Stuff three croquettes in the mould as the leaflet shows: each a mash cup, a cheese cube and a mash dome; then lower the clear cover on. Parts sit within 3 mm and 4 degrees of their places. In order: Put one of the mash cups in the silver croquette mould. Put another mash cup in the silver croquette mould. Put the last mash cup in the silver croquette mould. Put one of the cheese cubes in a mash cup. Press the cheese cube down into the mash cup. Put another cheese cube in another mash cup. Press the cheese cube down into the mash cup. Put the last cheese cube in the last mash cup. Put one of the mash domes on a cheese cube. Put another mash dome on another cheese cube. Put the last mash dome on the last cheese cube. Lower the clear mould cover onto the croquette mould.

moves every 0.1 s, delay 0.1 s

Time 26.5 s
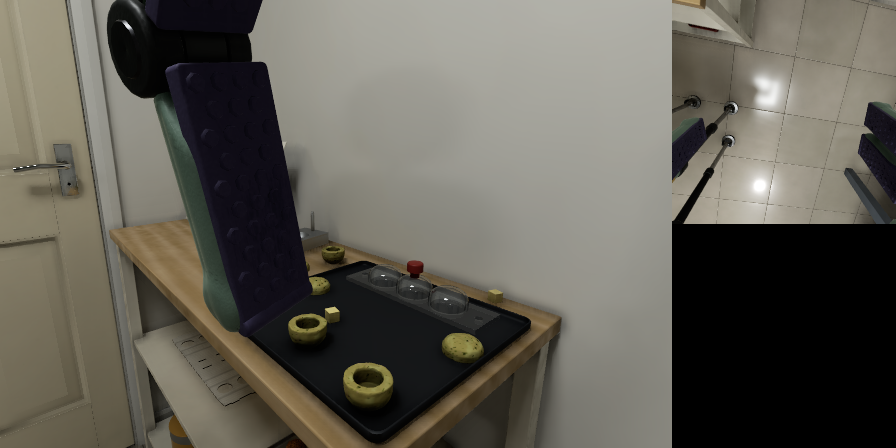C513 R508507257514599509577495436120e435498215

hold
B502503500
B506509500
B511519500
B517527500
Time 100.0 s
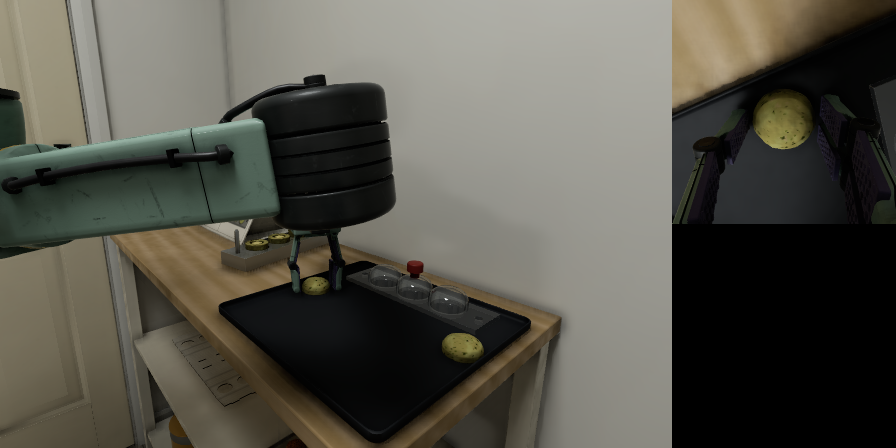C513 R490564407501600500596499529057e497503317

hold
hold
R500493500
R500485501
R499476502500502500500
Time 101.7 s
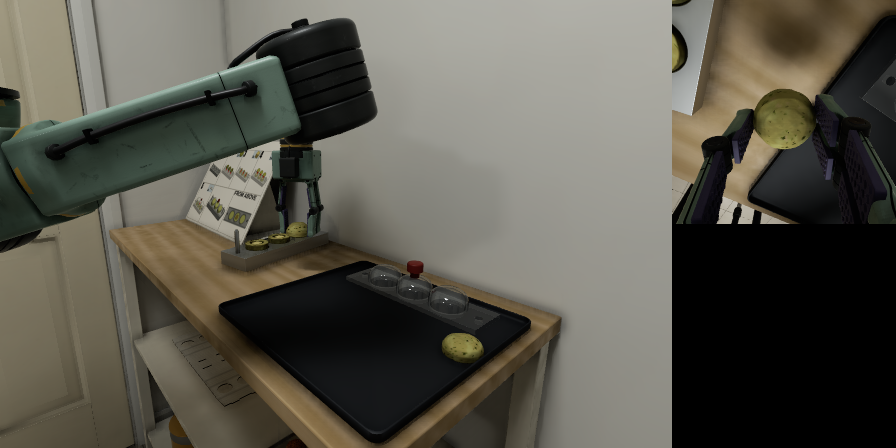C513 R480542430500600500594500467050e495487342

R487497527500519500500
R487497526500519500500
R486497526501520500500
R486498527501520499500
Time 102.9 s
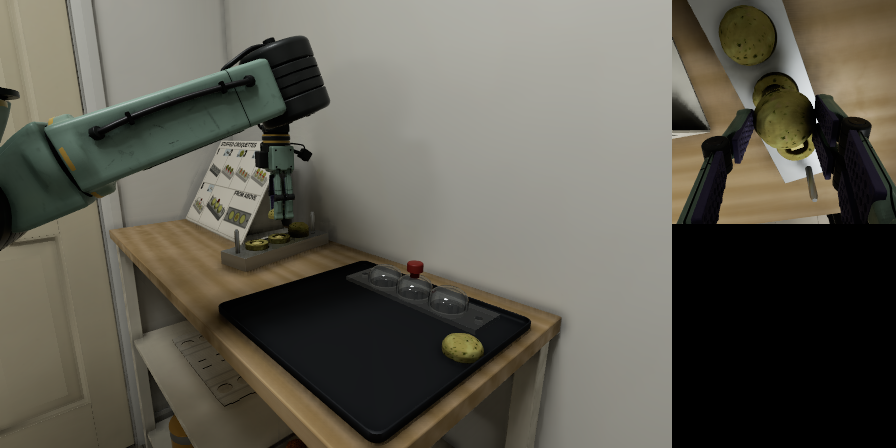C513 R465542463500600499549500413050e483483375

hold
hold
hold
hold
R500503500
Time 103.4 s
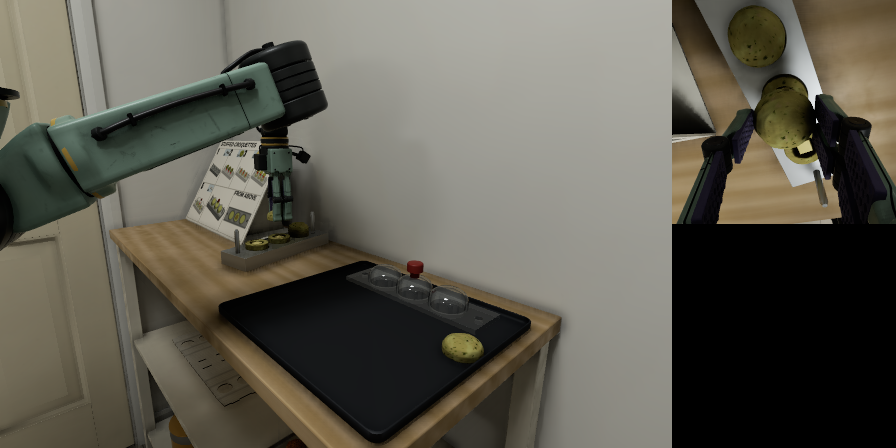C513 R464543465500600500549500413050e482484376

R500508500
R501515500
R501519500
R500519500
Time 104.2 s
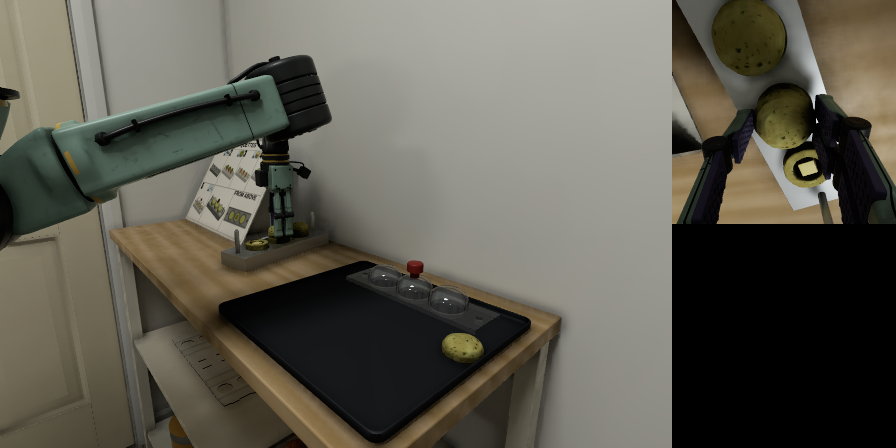C513 R464552465500600500549500413050e484488377

R500501500500500500510
hold
hold
hold
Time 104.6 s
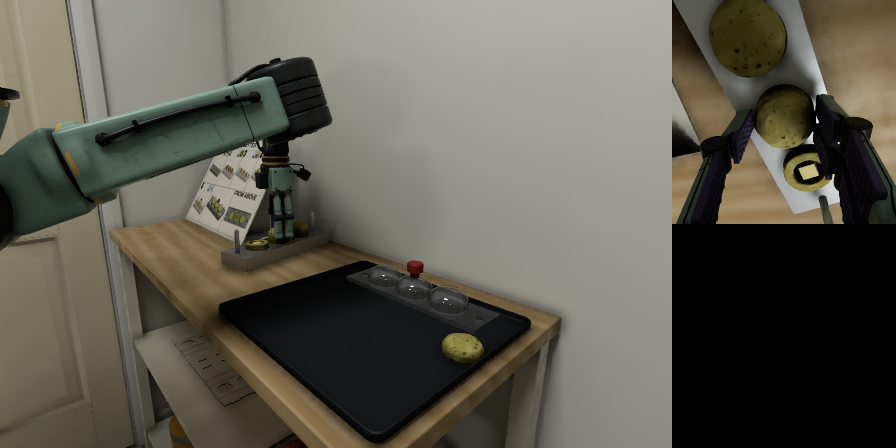C513 R464553465500600500549500413054e484488377

hold
hold
R500494500
R500487499
R501477498
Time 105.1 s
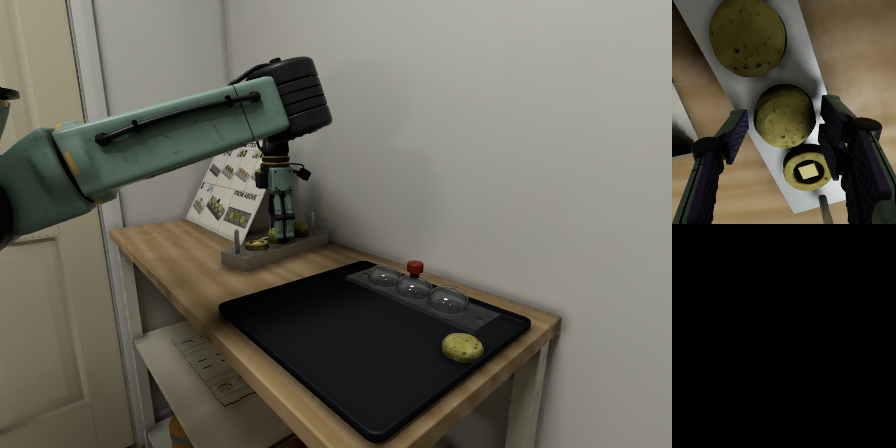C513 R464553465500600500549500413061e484488377

R503471496500501500500
R510475487500503500500
R518484476499505500500e511494476
R526491467500510500500e519505468
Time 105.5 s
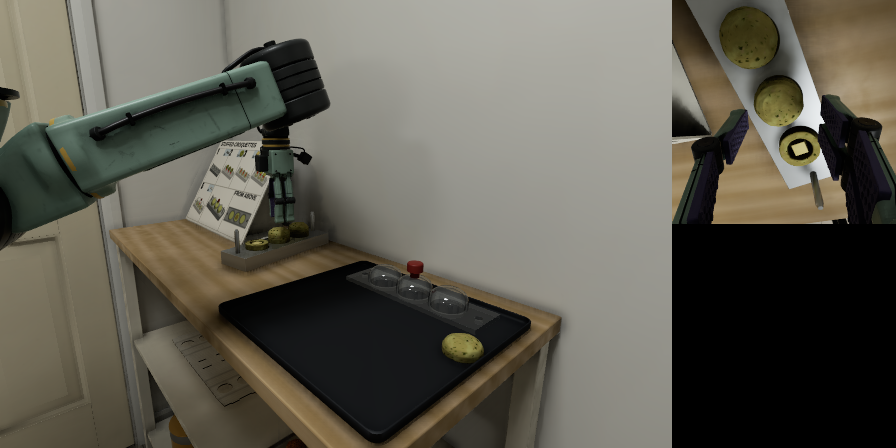C513 R466543462500600500547500412061e484483374

R529495463500515500500e520507462
R529499463500518500500
R529501462499519500500
R528501463499519500500
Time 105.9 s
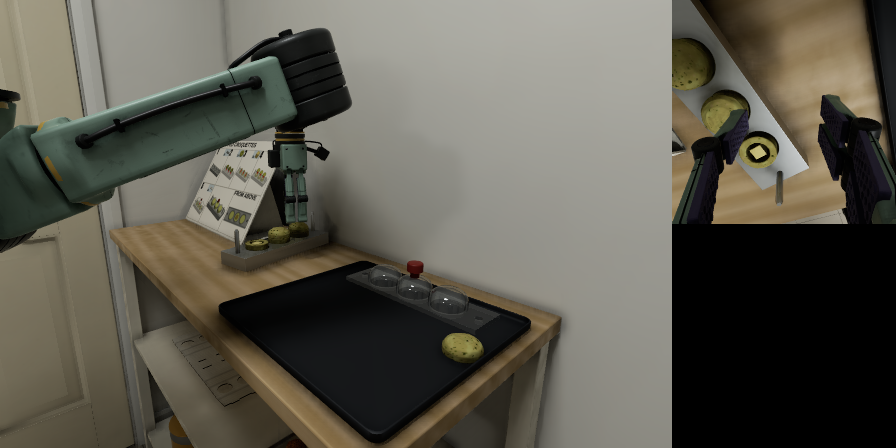C513 R476540448500600501530500405061e490484358

R528502464499519501500
R529503464500520500500e507499462
R528504464500520500500e510512463
R527504464499519500500e508513465
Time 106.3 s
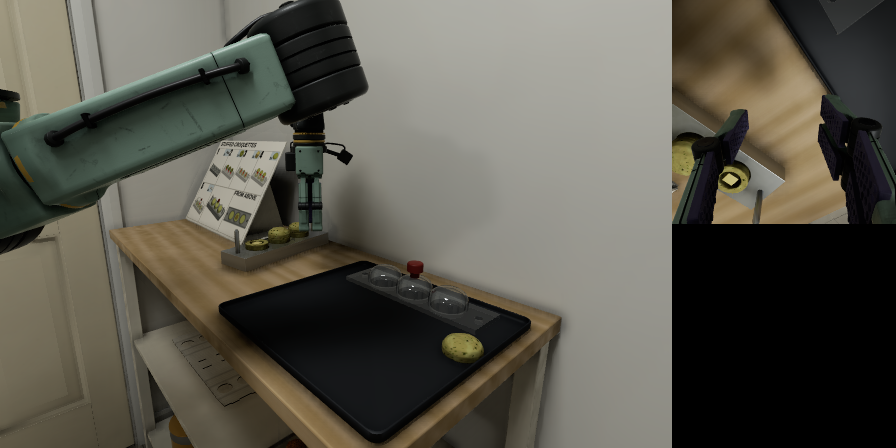C513 R488541432500600500502500400061e493483342

R528504464499519501500e504508465
R528504463499519500500e500501464
R527503464500519500500e499501466
R528503464500519500500e497499466
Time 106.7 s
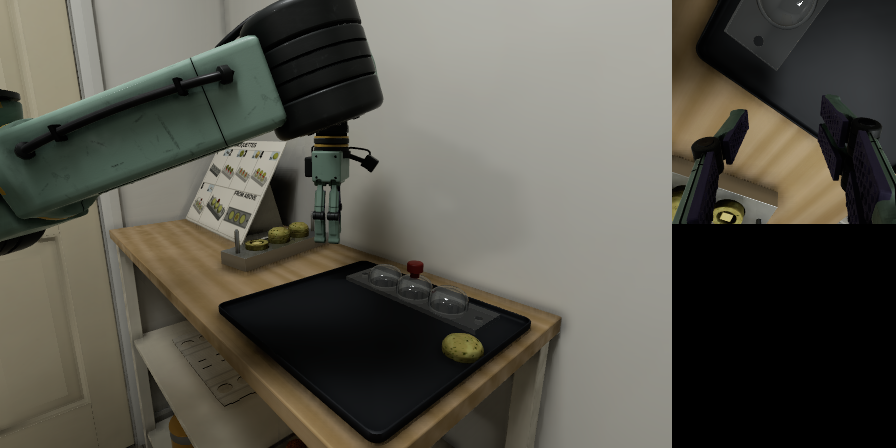C513 R498542417500600500475500403061e495486326

R528504464499519500500e496500468
R528504464499519500500e494499469
R528504464500519500500e493499470
R528504464500520500500e493500471
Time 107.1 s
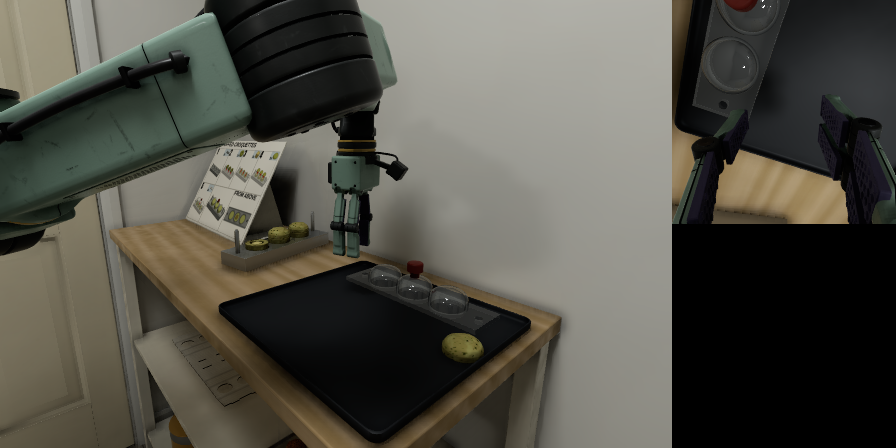C513 R509544401500600500450500414061e492486313

R528504463499520500500
R528504463499519500500
R528504464500519500500
R528504464500519499500
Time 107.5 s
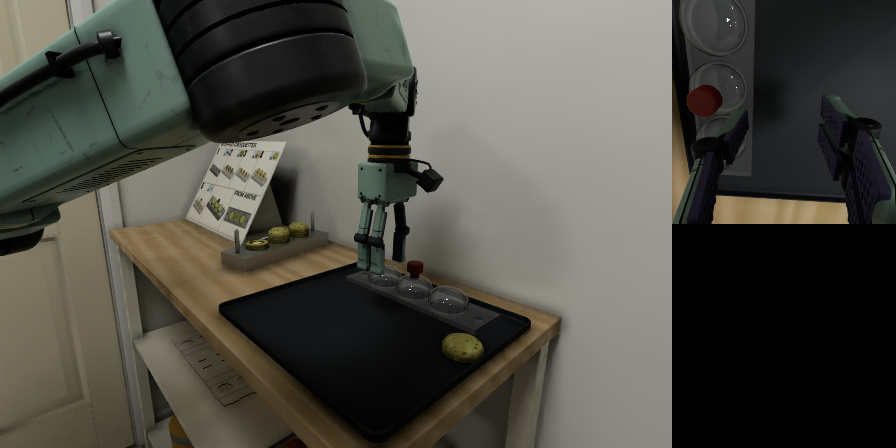C513 R520546386499600500428499431061e489486301

R528505463500519500500
R528507463499516500500
R529509463500513500500
R526511466500509499500
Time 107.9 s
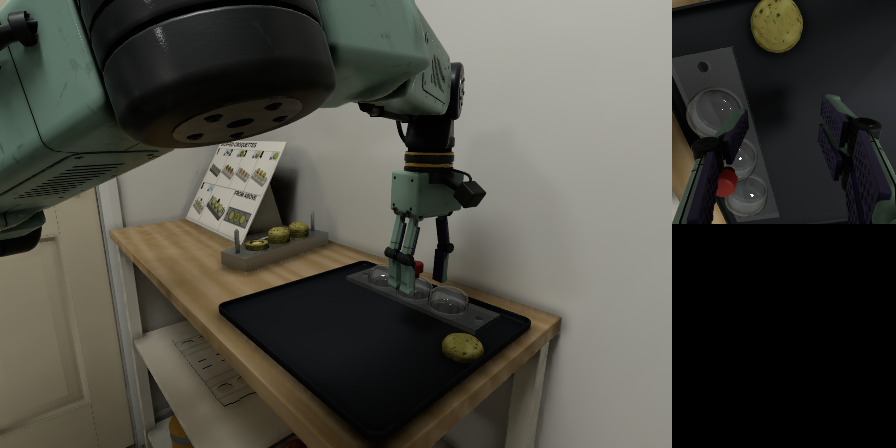C513 R531548370499600500412499452061e485487293

R521511472
R514511481499501500500
R508509490
R503506497
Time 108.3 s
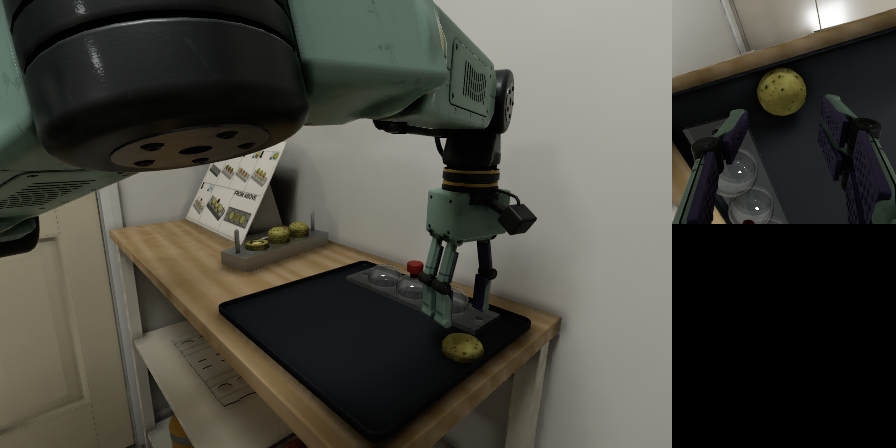C513 R539552358500600500409500459061e483490288

hold
hold
hold
R500503499
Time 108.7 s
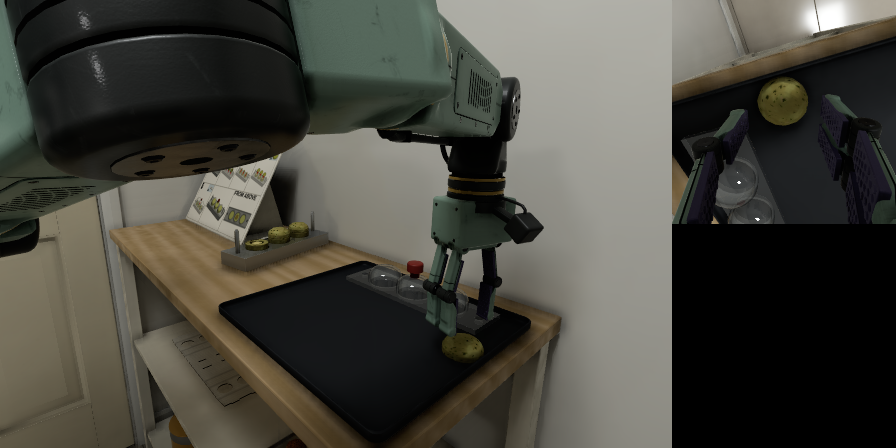C513 R540554357499600500409499459061e483491288

R500508499
R501514499500501499500
R501518499
R501518499e502512498
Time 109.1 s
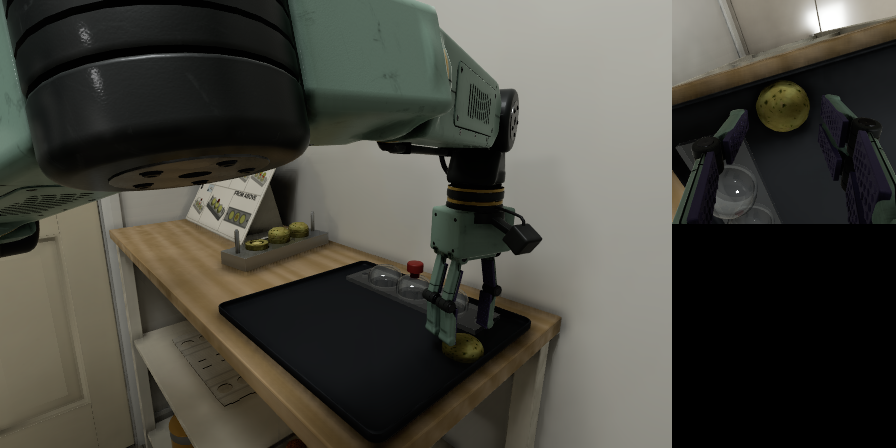C513 R540558357500600500408500460061e483492287

R500515499
R500510500
R500505500
hold
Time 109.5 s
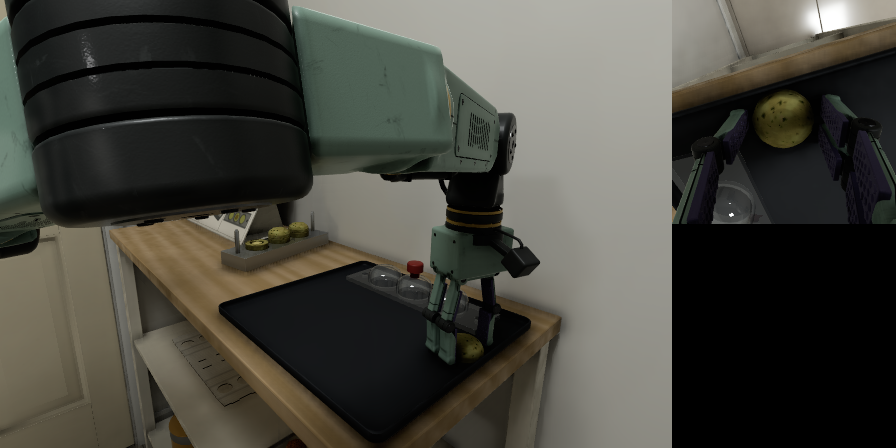C513 R540563357500600500408500460061e484496286

R500501500
R500501500500500500489
hold
hold
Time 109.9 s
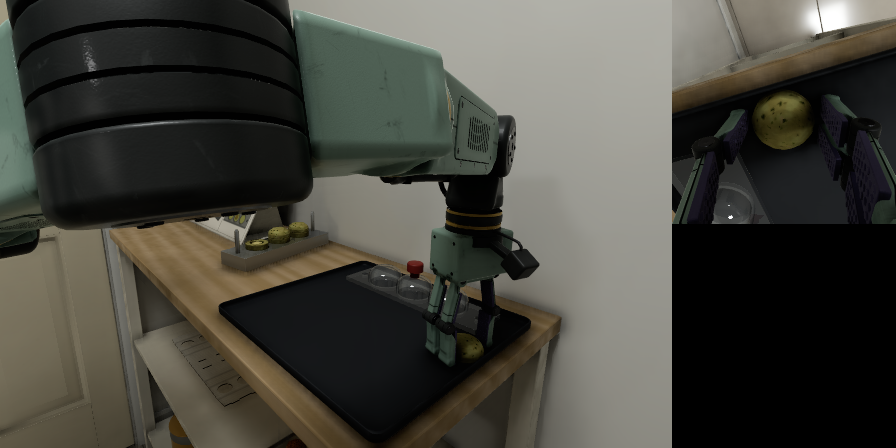C513 R540564357500600500408500460058e484496286

hold
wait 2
R500493500
R499485501
R497474503500499500500
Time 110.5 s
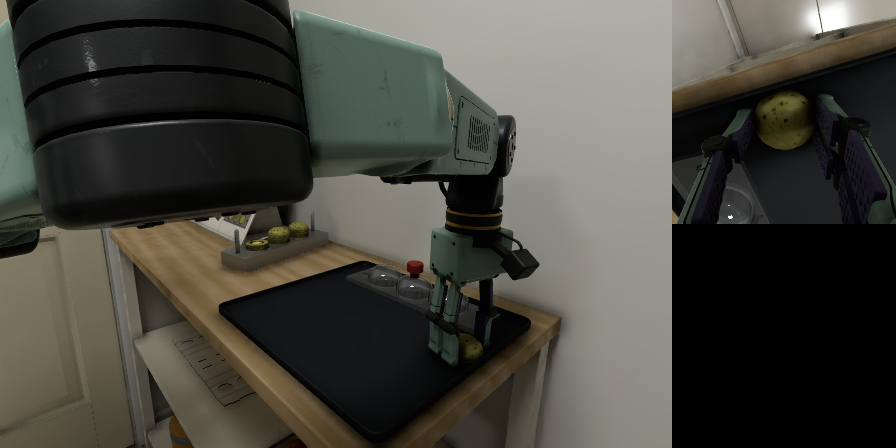C513 R540563357500600500408500460050e484496286

R493467507500498500500
R483466517500495500500
R473472527500491500500
R465480535500486500500
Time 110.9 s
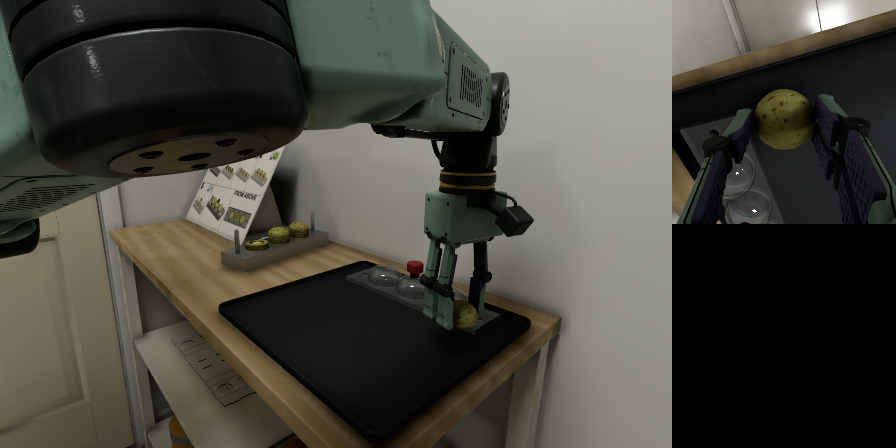C513 R537551360501600500410501457050e483489288

R462485540500483501500
R460490541500481501500
R459493541500481501500
R458495541500481500500e510499524
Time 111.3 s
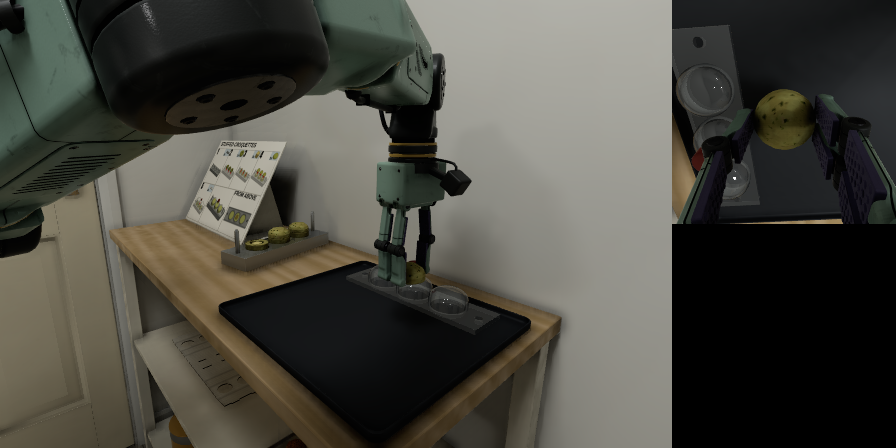C513 R523544376500600500421500438050e485485294

R459496542500481500500
R460498541500481501500
R458498542501481501500
R458498542501481501500
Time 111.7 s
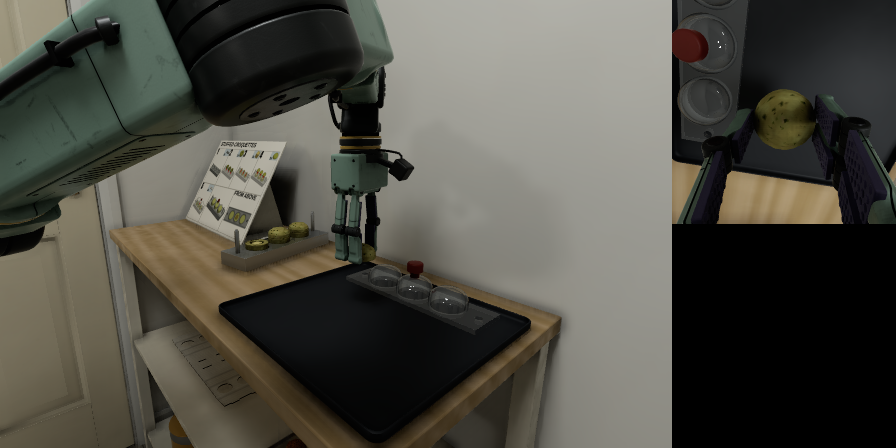C513 R507542394501600499441500419050e489484305

R459497542500481500500
R459497542500481500500
R458497542500481500500
R459498541501481501500e502503545
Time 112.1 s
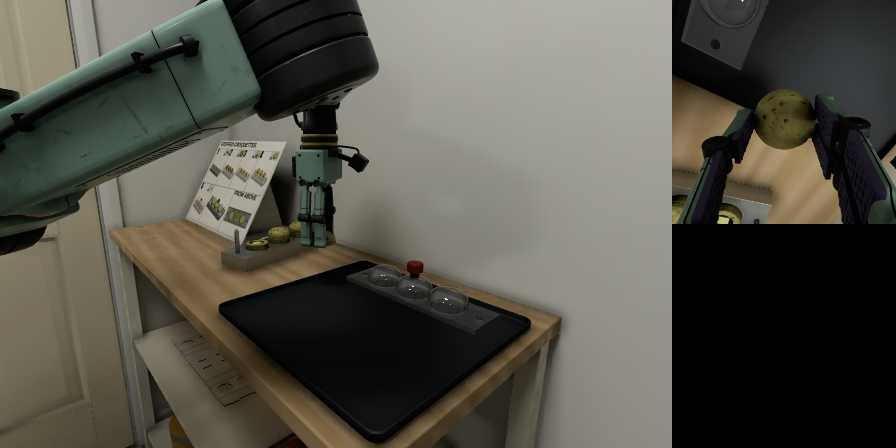C513 R492541409501600499462500408050e493482322

R459498541501481501500e500504547
R459498541501481500500e497503548
R459498541501482500500
R460500540500484500500
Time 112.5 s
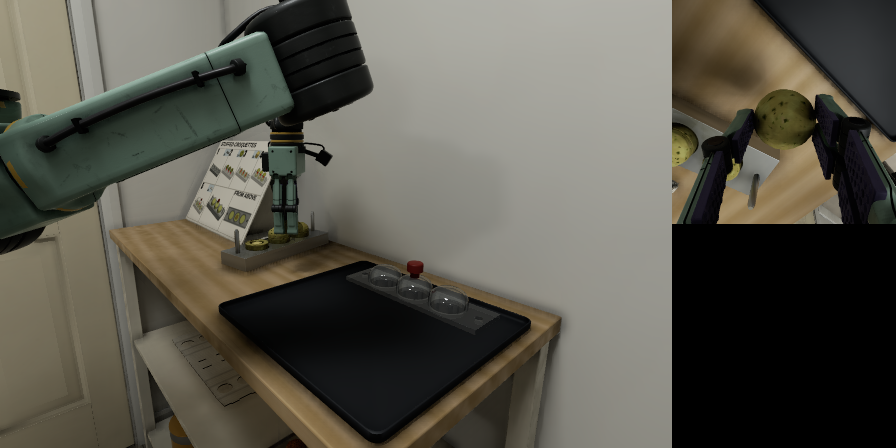C513 R474540429500600500491500400050e493483341

R461501540500487500500
R465502535501492500500
R472504528501497500500
R482505518501499500500
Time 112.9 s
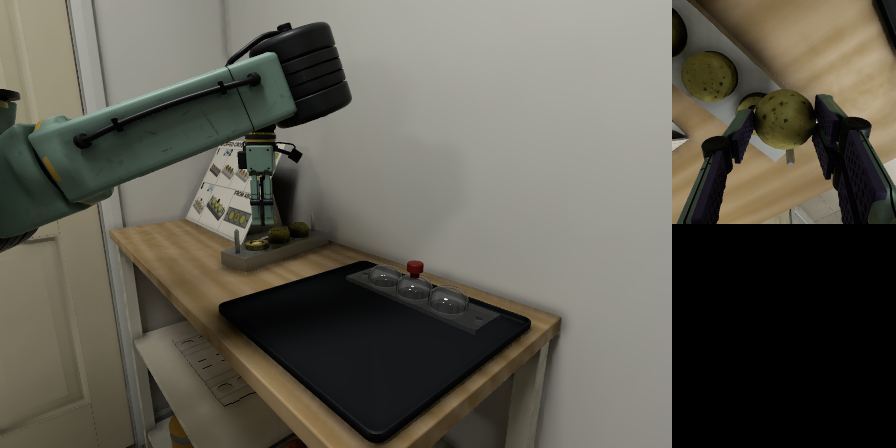C513 R460541444500600499509499400050e489483361

R490506511
R496504505
hold
hold
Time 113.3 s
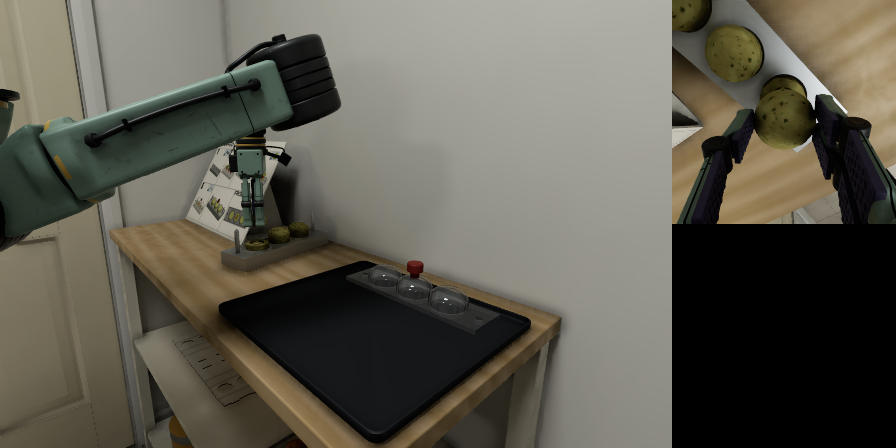C513 R454543452500600500511500401050e487484368

hold
hold
R500504500
R500508500
R500515500
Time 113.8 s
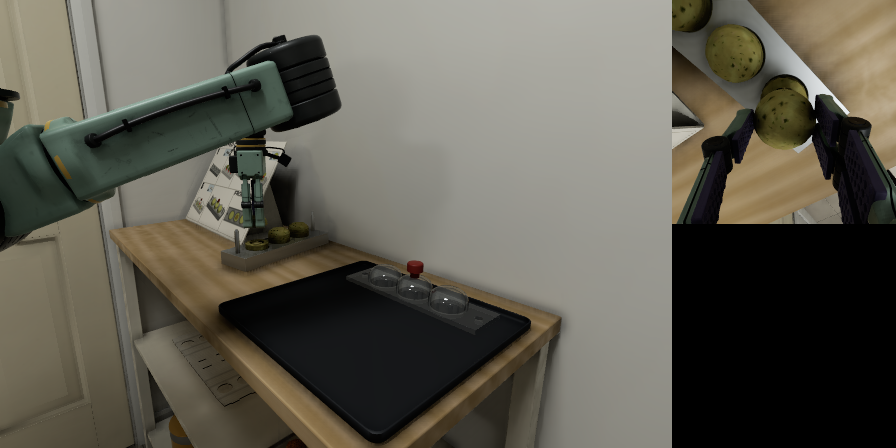C513 R454544452500600500511500401050e487484368

R500519500
R500519500
R501515500
R500510500
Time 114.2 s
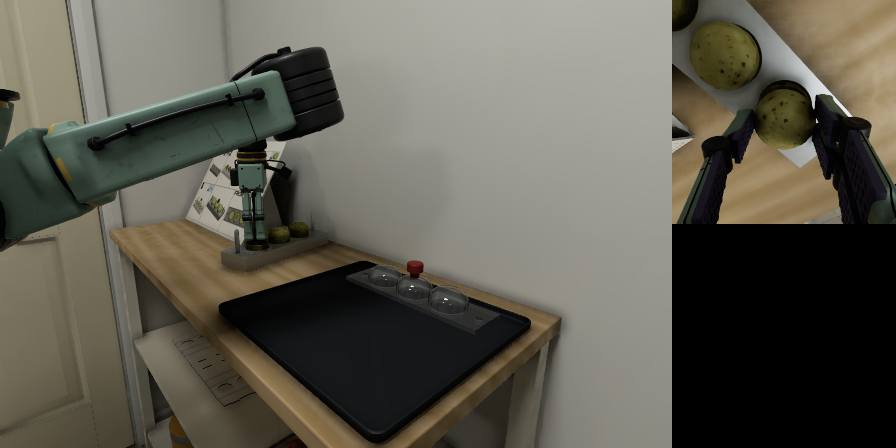C513 R454550452500600500511500401050e488487368

R500507500
hold
R500501500500500500510
hold
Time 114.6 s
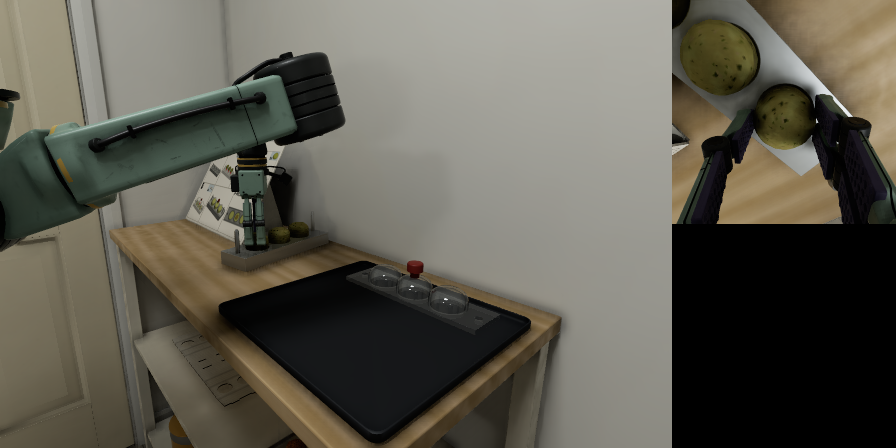C513 R454553452500600500511500401050e488489368

hold
hold
hold
hold
R500494500
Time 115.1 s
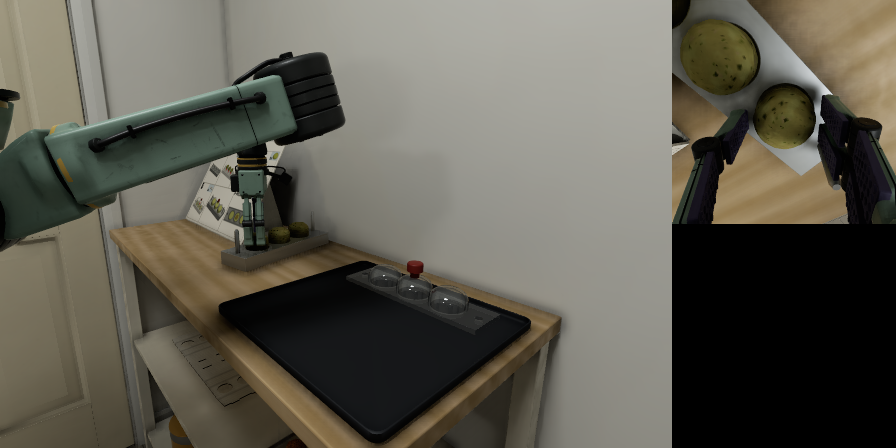C513 R454553452500600500511500401061e488489368

R500487500
R500475500
R501468499
R506468496e499489493
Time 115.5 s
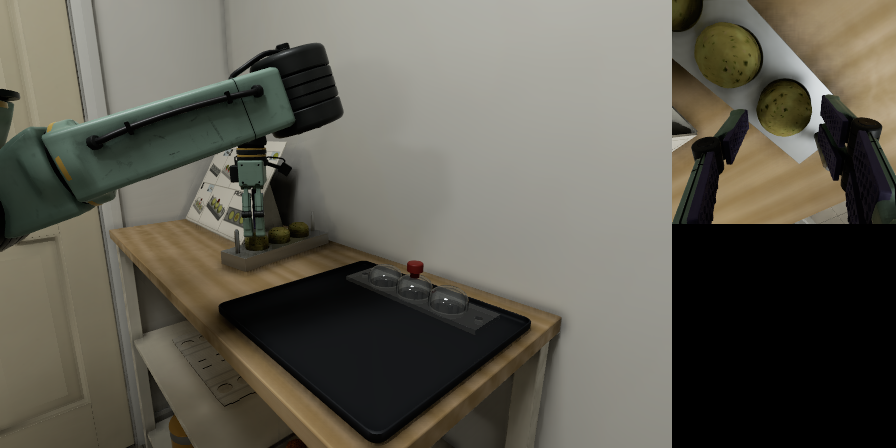C513 R454546452500600500511500401061e488486368

R514474491500500498490
R525482484500501493500e506496483
R534487477500502489500e508499479
R540494473500503485500e508495474
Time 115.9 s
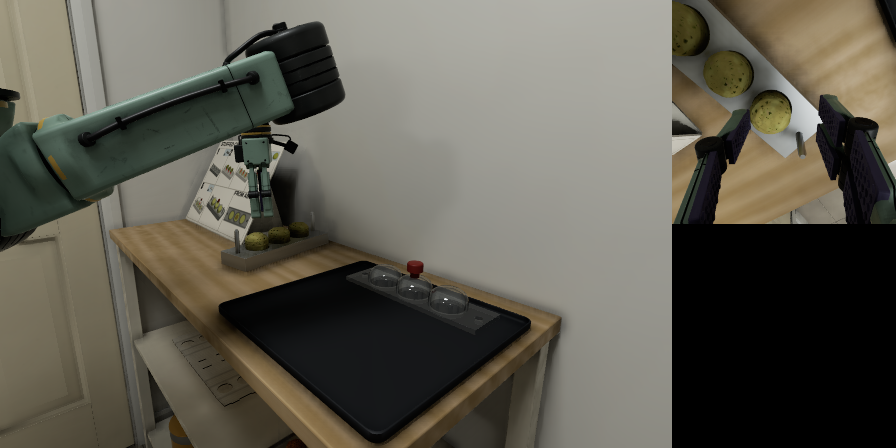C513 R461536447506600500510500401054e488482363

R545497470500503482500e505487469
R547499469500503481500e504487468
R547501469500503482500e507500469
R547502469501503481500e508504469
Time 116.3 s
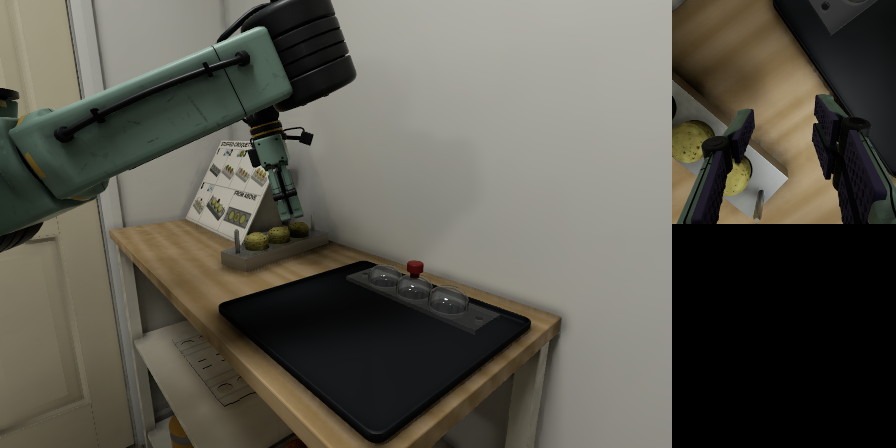C513 R479535434530595499505498400051e490479351

R546503469501503481500
R546502469501503481500
R547503469501503481500
R546504470501502482500e505509468
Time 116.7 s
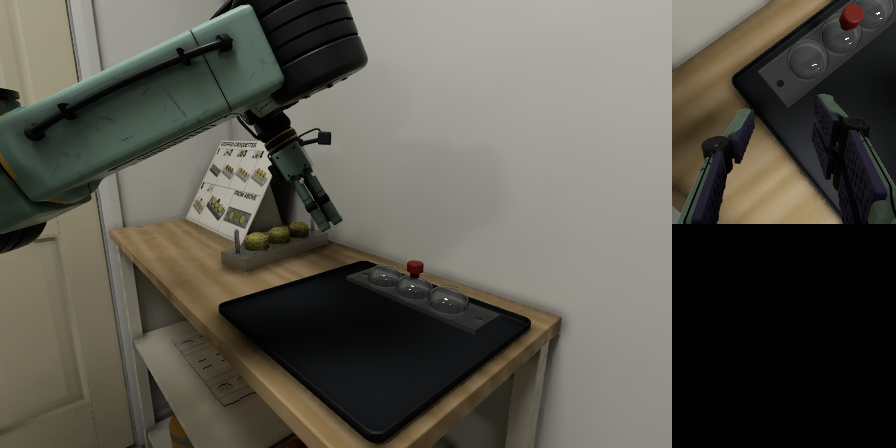C513 R497536420554584498501498400051e492478337

R545504470502502482500e506515469
R542505472502502484500
R538505474501502486500
R532506477501501490500
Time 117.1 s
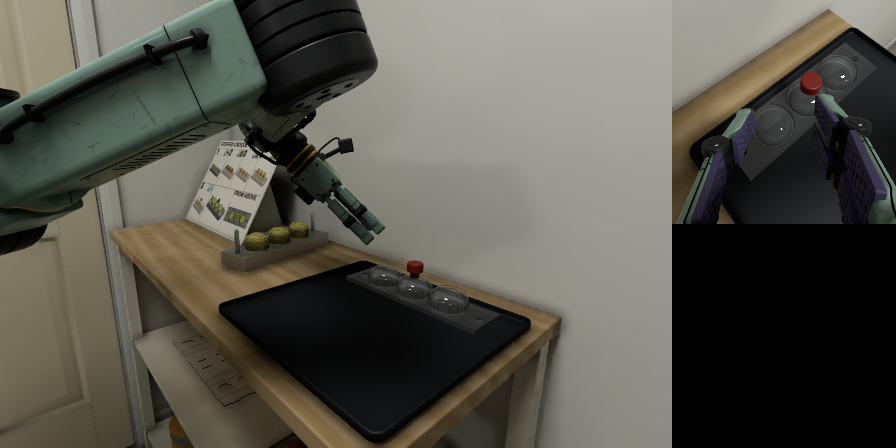C513 R515538407573569498497499400051e492481324

R527507481
R519508487500500498500
R511507493
R504505497
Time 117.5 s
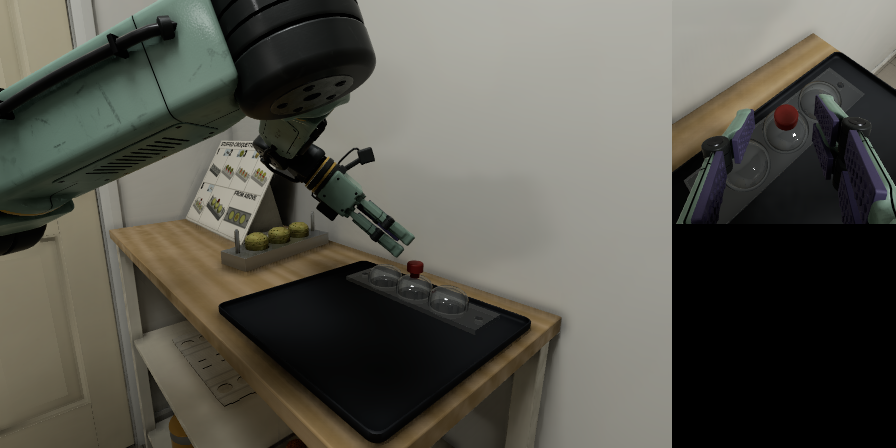C513 R525541400577563497497500400051e491482315

hold
hold
hold
R502504501
R504508501
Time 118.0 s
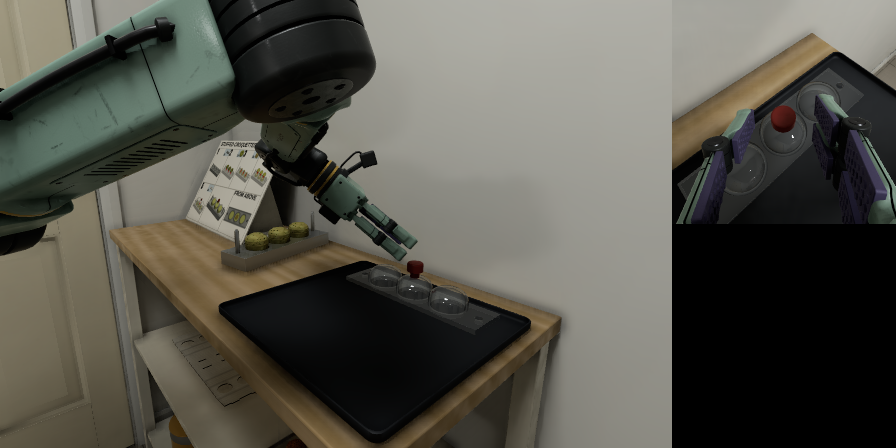C513 R525542399577563497497500400051e491483314

R508515500
R510518500501501499500
R510518500
R508514500500500500500
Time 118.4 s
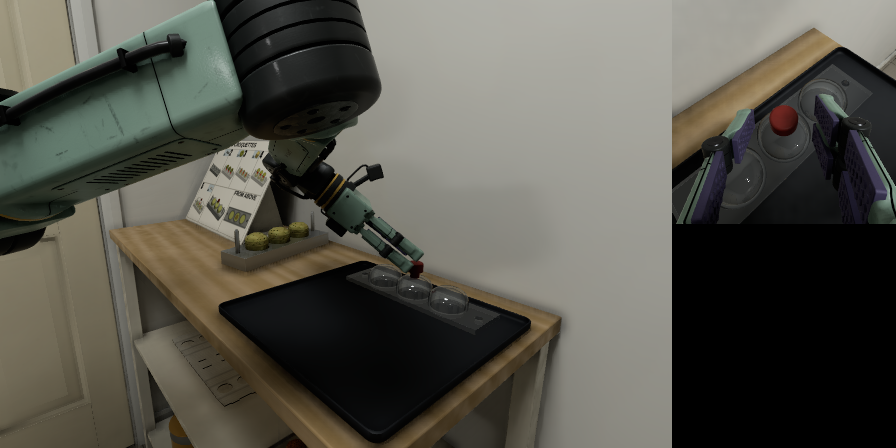C513 R528547399578563497496500400051e493486314

R505509500
R503506500
hold
hold
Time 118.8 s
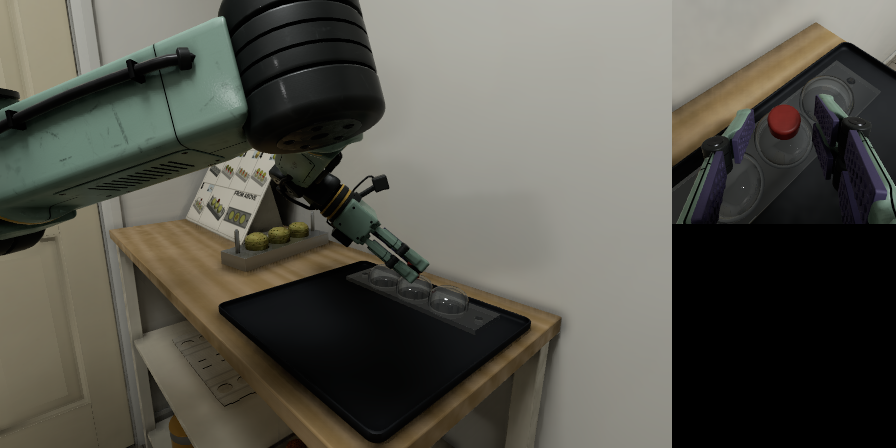C513 R531552399578563497496500400051e494489315

R500500500
R500500500500500500472
hold
hold
hold
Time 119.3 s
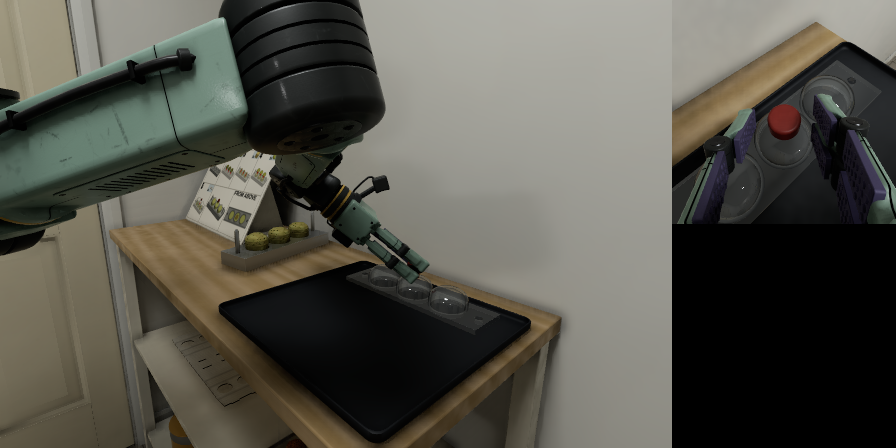C513 R531552399578563497496500400045e494489315

hold
hold
hold
hold
